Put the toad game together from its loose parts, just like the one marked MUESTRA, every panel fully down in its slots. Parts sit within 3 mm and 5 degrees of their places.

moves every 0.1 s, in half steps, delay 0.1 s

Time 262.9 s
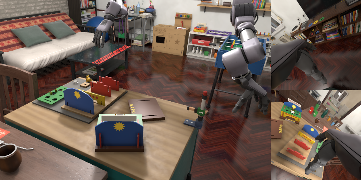C528 R458590574500600500452500412096t515488623i526605624m505606625r484606622l460602603e474520676 L614614427498600497400498497096t515512623i526395624m505394625r484394622l460398603e620534499

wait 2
Rr501490501l500498501
Rr504458494l505476507
Rr505437467l511447495
Rr504448447l512439467
Rr501477457l507461453
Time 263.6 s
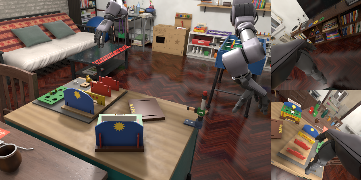C528 R458590574500600500452500412096t515488623i526605624m505606625r489551603l469561606e474520676 L614614427498600497400498497096t515512623i526395624m505394625r484394622l460398603e620534499

Rr500496478l502489465
Rr500499493l499502485
Rr500500495l500501494
Rt500503501i500497501m500496500 L501506496497502501500
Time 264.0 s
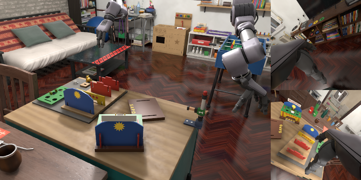C528 R458590574500600500452500412096t515488623i526605624m505606625r489539569l473538562e474520676 L614614427498600497400498497096t515512623i526395624m505394625r484394622l460398603e620534499

Rt500507501i499493501m500493500r500501498 L500514490489506502500
Rt500510501i499490501m500490500 L497520486483512503500
Rt500511501i499490500m500489500 L496528485478514504500
Rt500510500i499490500m500489500 L492526483474516506500
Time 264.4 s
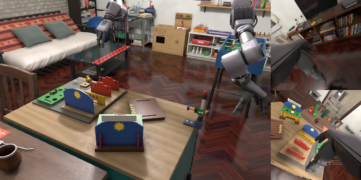C528 R458590574500600500452500412089t515495624i525598626m505600625r489540566l473537560e474520676 L614616425496599491400496503096t515512623i526395624m505394625r484394622l460398603e622540502

Rt500511500i499490500m500489500 L490524486472520505500
Rt500511500i499489500m500489500 L490520493471522507500
Rt500511500i499490500m500489500 L485514497471522507500
Rt500511500i499490500m500489500 L483506503471522507500
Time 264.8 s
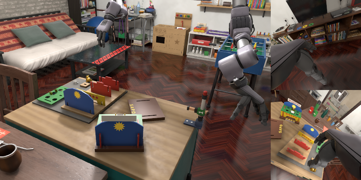C528 R458590574500600500452500412059t515509625i524583626m505584625r489540566l473537560e474520676 L612622421488595470402494520096t515512623i526395624m505394625r484394622l460398603e628555514

Rt500510500i499490500m500489500 L480500511470522509500
Rt500509500i499489500m500489500 L480496518473522508500
Rt500509500i499489500m500489500 L478490521473522508500
Rt500510500i499494500m500495500 L475482526473522511500
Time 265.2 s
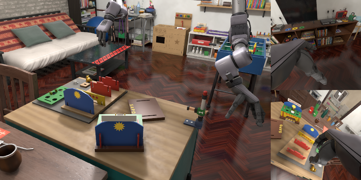C528 R458590575500600500452500412037t515520625i523572626m505572625r489540566l473537560e474520676 L607621423479587455407495535096t515512623i526395624m505394625r484394622l460398603e634563524

Rt500504500i499494500m500495500 L475478536473524511500
Rt500504500m500497500 L473472542474524509500
Rt500502499i500497499m500498499 L472464549474524509500
Rt500509497i500495498m500496498r500500498l500500498 L471458553475522512500
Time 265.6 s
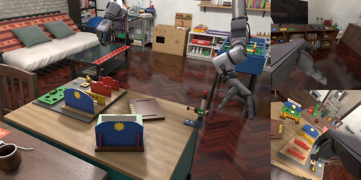C528 R458590574500600500452500412021t515528625i522563626m505564625r489540566l473537560e474520676 L600614431462573443416498554096t515512623i526395624m505394625r484394622l460398603e644571542

Rt500502500i500500499m500499500r500500499l500500499 L471454557475522512500
Rt500503500i500499500m500498500 L470448565475524512500
Rt501505499i500498500m500497500r500500498l500501499 L471444570477524513500
Rt501510497i500495499m500495498r500500497l500500497 L473440571477524513500
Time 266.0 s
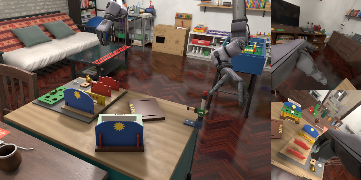C528 R458590574500600500452500412014t515533624i522561625m505561625r489540565l473537559e474520676 L593603444446558439426503568096t515512623i526395624m505394625r484394622l460398603e652574558

Rt500497501i500502501m500502501r500500501l500500501 L476440571478522511500
L476436574479522513500
Rr500500503 L479436573482520512500
Ri500502500 L481434570482518512500
